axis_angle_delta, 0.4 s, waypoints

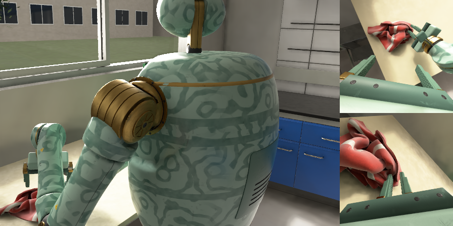R 597 -15 48, 86 5 -51, 44 -57 70, 20. L 467 136 182, 42 -22 -88, -58 -81 -8, 110. Base. Camera -388 700 684, 55 -79 -27, -82 -58 3

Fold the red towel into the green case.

right position: 2.4 -1.0 0.3
left position: 0.0 0.0 0.0
base: 0.0 0.0 0.0
